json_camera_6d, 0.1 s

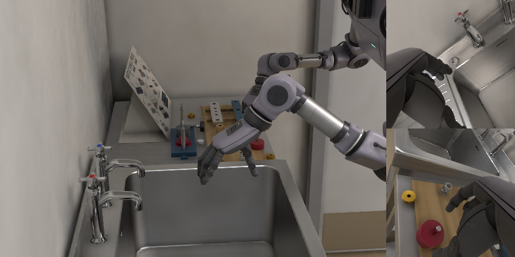R 232 -14 2094, 2 92 39, -58 33 -75, 40, tips 15 8 125, 24 84 126, 5 43 74, -11 40 66, -27 38 60. L 81 101 1340, 3 92 40, 100 -4 3, 96, tips 15 12 123, 26 -105 124, 5 -106 125, -16 -106 122, -40 -102 103. Base. Camera 923, -3 -92 -40
{"right": {"position": [0.232, -0.014, 2.094], "rotation": [0.816, 0.206, -0.540, -0.577, 0.327, -0.748], "gripper": 0.040, "thumb": [0.015, 0.008, 0.125], "index": [0.024, 0.084, 0.126], "middle": [0.005, 0.043, 0.074], "ring": [-0.011, 0.040, 0.066], "little": [-0.027, 0.038, 0.060]}, "left": {"position": [0.081, 0.101, 1.340], "rotation": [-0.044, -0.398, 0.916, 0.999, -0.045, 0.028], "gripper": 0.096, "thumb": [0.015, 0.012, 0.123], "index": [0.026, -0.105, 0.124], "middle": [0.005, -0.106, 0.125], "ring": [-0.016, -0.106, 0.122], "little": [-0.040, -0.102, 0.103]}, "base": [0.000, 0.000, 0.000]}

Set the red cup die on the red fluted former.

{"right": {"position": [0.232, -0.005, 2.098], "rotation": [0.817, 0.202, -0.540, -0.576, 0.328, -0.749], "gripper": 0.041, "thumb": [0.015, 0.009, 0.125], "index": [0.024, 0.085, 0.126], "middle": [0.005, 0.043, 0.075], "ring": [-0.011, 0.040, 0.066], "little": [-0.027, 0.038, 0.060]}, "left": {"position": [0.081, 0.101, 1.340], "rotation": [-0.044, -0.397, 0.917, 0.999, -0.044, 0.029], "gripper": 0.096, "thumb": [0.015, 0.012, 0.123], "index": [0.026, -0.105, 0.124], "middle": [0.005, -0.106, 0.125], "ring": [-0.016, -0.106, 0.122], "little": [-0.040, -0.102, 0.103]}, "base": [0.000, 0.000, 0.000]}
